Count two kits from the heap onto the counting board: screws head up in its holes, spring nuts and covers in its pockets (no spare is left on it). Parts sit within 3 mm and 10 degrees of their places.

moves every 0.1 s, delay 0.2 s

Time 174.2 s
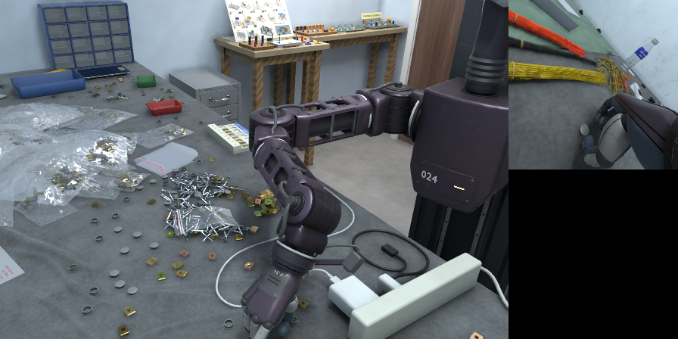C526 R505624357500600501432501427014t514520590i514558592m505537562r492534556l482532550e508574441

R503506499
hold
hold
hold
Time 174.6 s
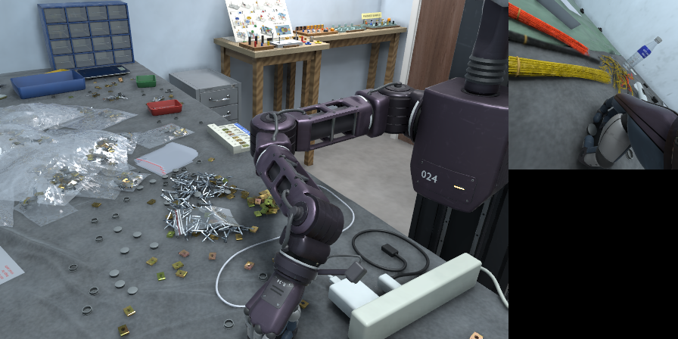C526 R506626356500600501432500427014t514520590i514558591m505537562r492534556l482532550e508576440

Rt500505500i500495500
hold
Ri500495500
Ri500495500
Rt500501500
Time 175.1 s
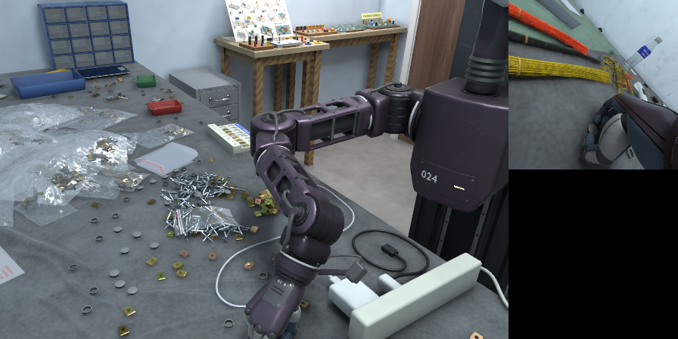C526 R506626356500600501432501427008t514525590i515554591m505537562r492534556l482532550e508576440

Rt500502500
Rt500500499i500499499
R501501500t500502498i500497498m500500497r500500497l500501498
Rl500500498
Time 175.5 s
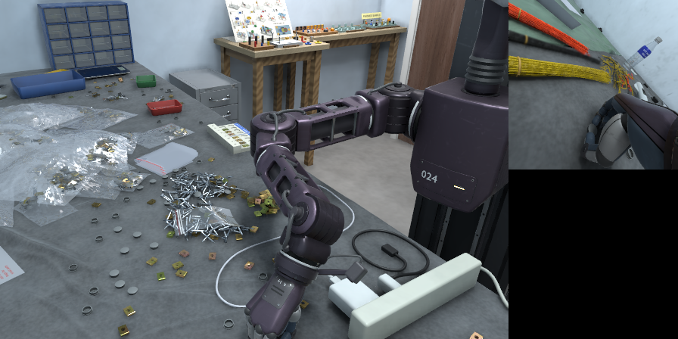C526 R506626356500600501432501427006t514525590i515552591m505537562r492534555l482532550e508576440

Rt501504499i501496499
Rm500500497r500500498l500500498
Rr500500498
Rm500500497r500500498l501501498
Rm500500497r499500498l501501498
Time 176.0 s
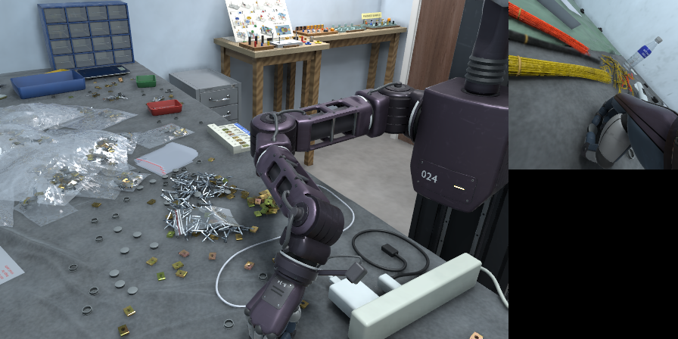C526 R506626356500600501432501427005t515526590i515551591m506537558r492534552l482533547e508576440

hold
hold
R501496500t500502499r500501499l500501499
R500490501499500500500i500497500
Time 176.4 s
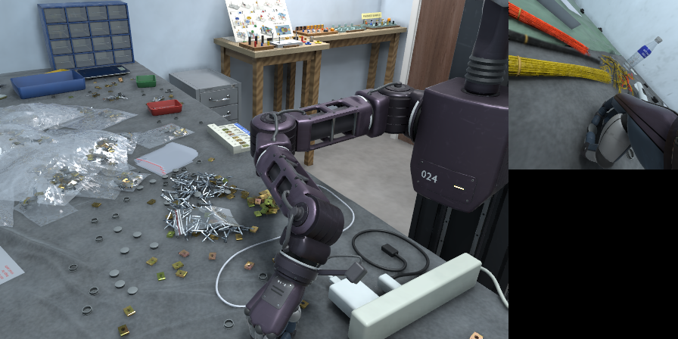C526 R506626357500600501432501427005t515526590i516551591m506537555r491534550l483534545e508576440

R497481503499501500500m500500501
R492476508i500498499l500499501
R480474518500502500500t500501500r500500501
R469477528500503500500m500500501
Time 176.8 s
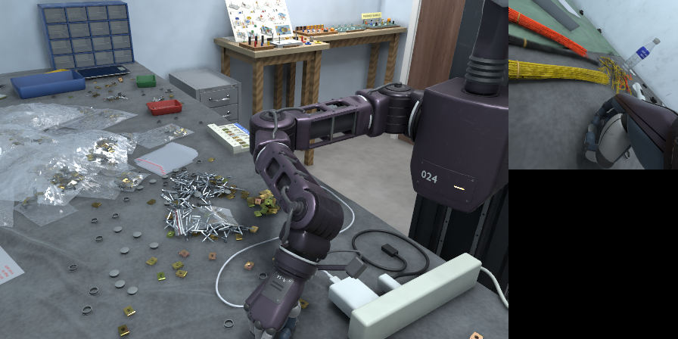C526 R505622357500600500432500427005t515526590i515551592m506537555r492535549l482535544e508574442

R460484537500504500500r500500501l500500501e487481539
R458492542500504500500m500500501r500500501e488485542
R458497544500504500500m500500501e490491543
R460500545501504500500l501500501e492501542
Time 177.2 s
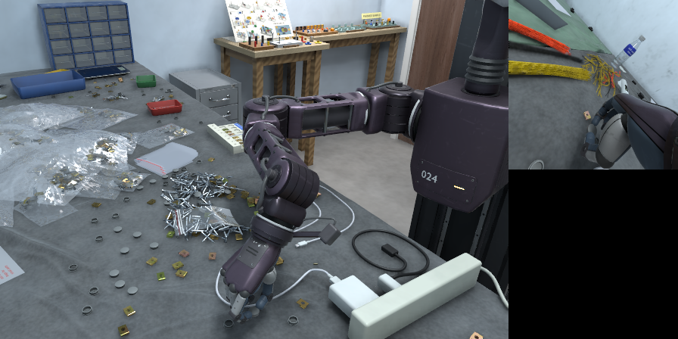C526 R493614368500600500429500430006t515525590i515551591m506537556r492535550l482534545e503568456

R461499546500504500500m500500501e494502541
R462499548500504500500
R464499550500504500500i500499500
R466500551501504501500
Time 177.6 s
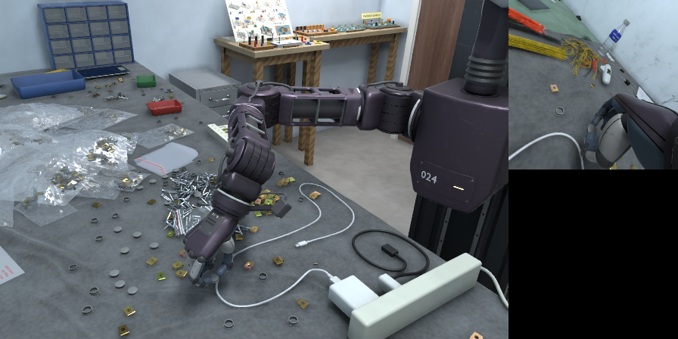C526 R478614386501600500425500434006t515525591i515551591m506537557r492535551l482534546e501568472

R468500553501504501500
R470499554500504500500t500503499i500497499
R474499556500504500500
R477499557500504500500
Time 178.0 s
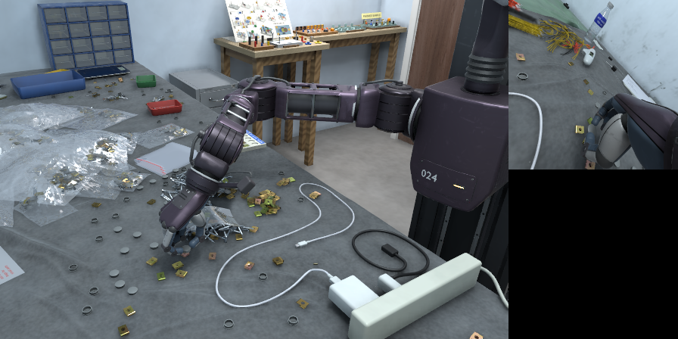C526 R464614408500600500422500438006t514525591i515551592m506537558r492535551l482534546e502570488

R481500558501504500500
R484499559501504500500
R488499560500504500500
R492499560500504500500
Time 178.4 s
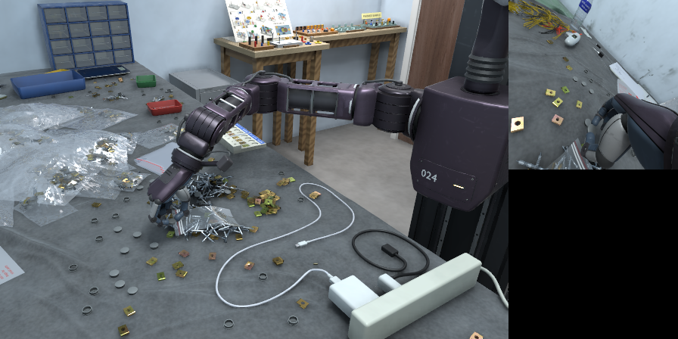C526 R456614428500600500419500442006t514525590i515550592m506537558r492535551l482534546e507571504

R496499561500504500500
R501499561500504500500
R505500562500504500500
R509500561501504500500
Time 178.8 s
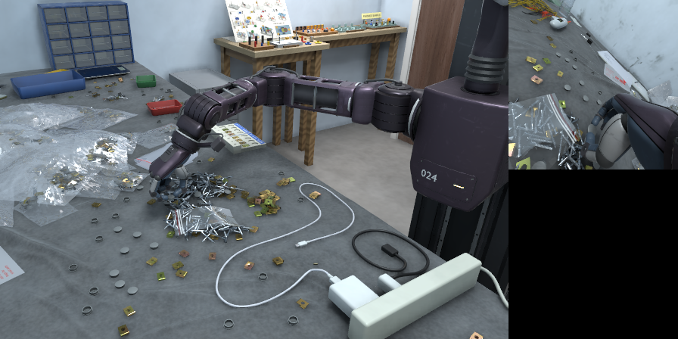C526 R454614454500600500416500446006t514525590i515550592m506537558r492535551l482534546e516572519

R513500560501504500500e535503537
R516499559500504500500e537505536
R520499558500504500500
R523499557500504500500
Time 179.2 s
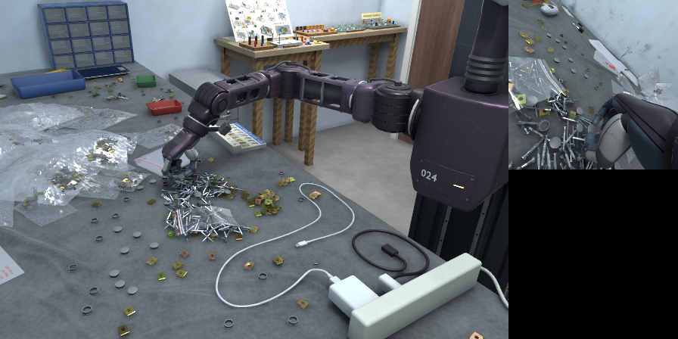C526 R459614477500600500413500451006t514525590i515550592m506537558r492535551l482534546e529573533

R526500556500504500500
R529500555500504499500
R531500553500504499500
R533500552501504499500
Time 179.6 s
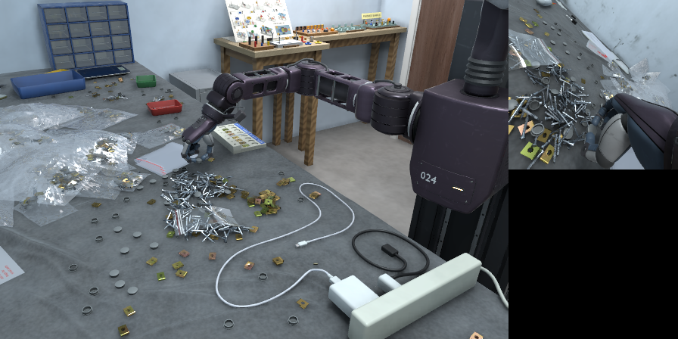C526 R467614496499600499411499455006t514525590i515550592m506537558r492535551l482534546e547572544

R535500551500503500500
R537499549500503500500
R539500548500504500500e548524507
R539501545500504499500e545525504
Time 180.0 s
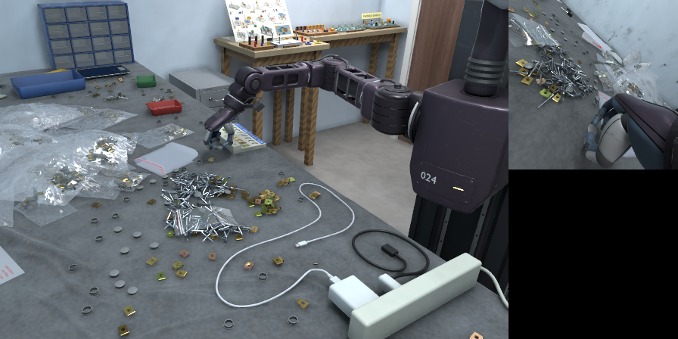C526 R482614519499600499408499460006t514525590i515550592m506537558r492535551l482534546e566572550

R536504541500504499500e541522501
R533506535501504499500
R525508526501504499500
R518510518500504499500
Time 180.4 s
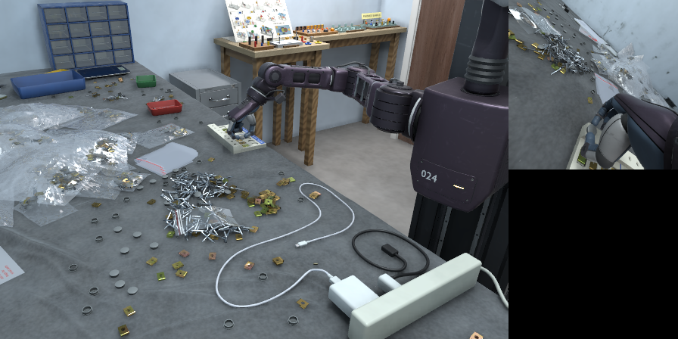C526 R495615533500600499407499464006t514525590i515550592m506537558r492535551l482534546e583580550

R510511510500504500500
R505510505500504500500
R502507501
R500503499
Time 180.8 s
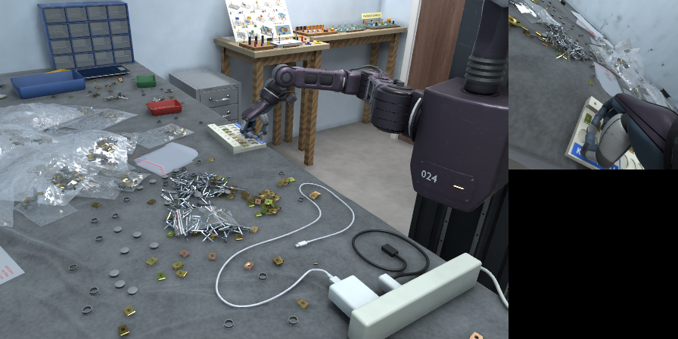C526 R501619540500600499405500470006t514525590i515550592m506537558r492535551l482534546e589581550

hold
hold
hold
R500502498501500500500
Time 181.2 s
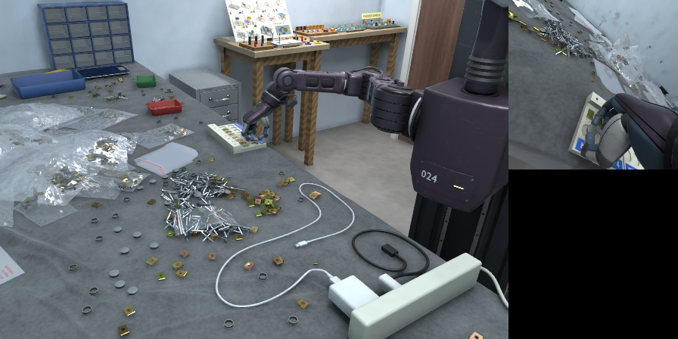C526 R501620540500600499404500471006t514525590i515550592m506537558r492535551l482534546e589581550

R500505498
R500506497501500500500
R500505497
R499503498
hold
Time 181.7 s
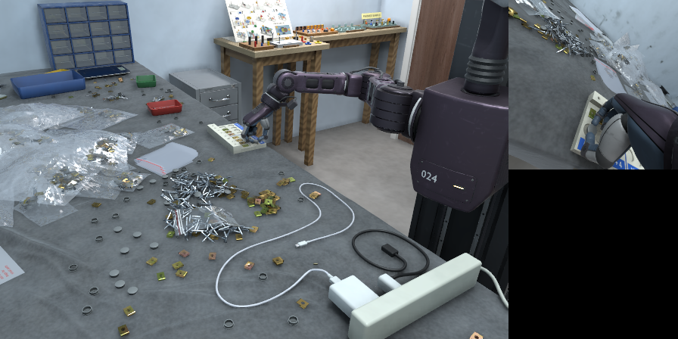C526 R501622540500600500404500471006t514525590i515550592m506537558r492535551l482534546e589582550

hold
hold
Rt501502499i500498499
Rt500501500i500499500
R500499499t500499500i500501500
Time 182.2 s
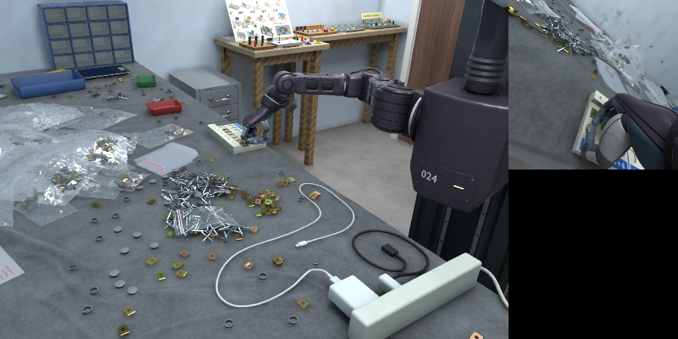C526 R501623539500600500404500471006t514525590i515550592m506537558r492535551l482534546e589582550

Rt499496500i499506500
Rt499494501i499507500
Rt500497500m500500502r500500502l500500501
Rm500500503
